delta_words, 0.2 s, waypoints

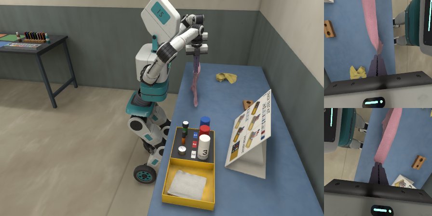R 209 609 1298, 5 100 2, 100 -5 0, 2. L 252 608 1539, 4 100 -4, -98 5 18, 2. Base. Camera 888, -1 57 82, 100 1 0

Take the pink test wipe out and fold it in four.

R left 16 up 7 away 2 tipleft 1 open 2 L left 14 up 10 away 4 tipleft 1 open 3 B500500500
